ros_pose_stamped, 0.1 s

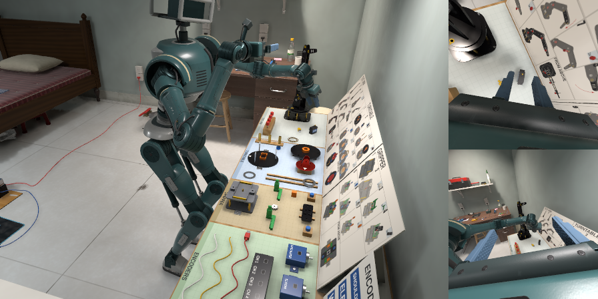R 381 -107 1293, 29 95 -7, 95 -29 9, 110. L 597 310 942, 35 35 -87, 79 -60 8, 36. Base. Camera 602 -1325 1547, -24 84 -49, 96 29 2
right_pose: {position: {x: 0.3806, y: -0.1074, z: 1.2928}, orientation: {x: -0.567, y: -0.462, z: -0.567, w: 0.379}}
right_gripper: {position: 0.1100}
left_pose: {position: {x: 0.5968, y: 0.3103, z: 0.9423}, orientation: {x: -0.861, y: -0.439, z: -0.244, w: 0.079}}
left_gripper: {position: 0.0363}
base: {forward: 0.0000, left: 0.0000, turn_left: 0.000}

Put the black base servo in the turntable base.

right_pose: {position: {x: 0.3806, y: -0.1076, z: 1.2928}, orientation: {x: -0.567, y: -0.462, z: -0.567, w: 0.379}}
left_pose: {position: {x: 0.6013, y: 0.3089, z: 0.9067}, orientation: {x: -0.851, y: -0.471, z: -0.210, w: 0.100}}
base: {forward: 0.0000, left: -0.0002, turn_left: 0.000}
